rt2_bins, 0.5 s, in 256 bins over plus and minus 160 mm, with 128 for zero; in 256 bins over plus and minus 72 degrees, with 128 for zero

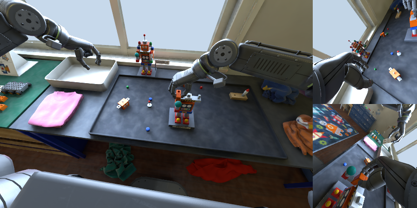R 447 -32 209, -1 1 -100, -2 100 1, 13, tips 13 26 104, 20 51 106, 5 51 105, -8 36 47, -18 35 43. L 499 320 281, 0 0 -100, -86 50 0, 30, tips 13 -18 104, 20 -60 105, 5 -61 105, -9 -34 55, -18 -33 49. Base. Camera 128 11 552, 61 8 -79, 14 -99 0

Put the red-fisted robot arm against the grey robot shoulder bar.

0 128 128 118 128 128 128 254 128 128 128 128 128 128 128 128 128 128 128 128 128 128 128 128 128 128 128 128 128 159 128 128 128 128 128 128 128 128 128 128 128 128 128 128 128 128 128 128
